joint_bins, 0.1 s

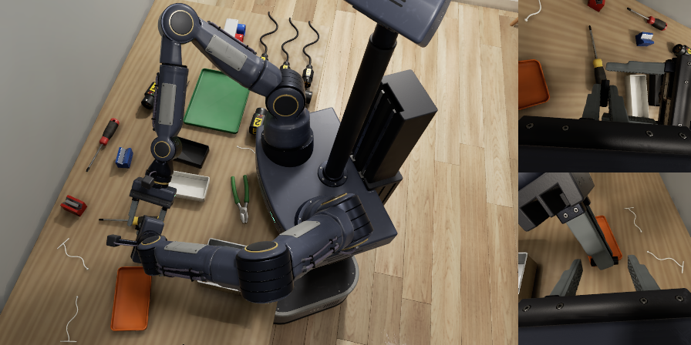R joints 20 50 36 113 25 -11 84, 530 -6 173, 51 60 -62, 83 -54 17, 64. L joints 7 47 20 94 9 29 146, 538 8 177, 16 -64 -75, -55 -69 47, 11. Torso joints 579. Base. Camera 415 501 1290, -18 -44 -88, -95 32 4

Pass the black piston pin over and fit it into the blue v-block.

131 124 130 132 128 129 128 148 128 126 128 129 128 129 128 0 128 128 128 128
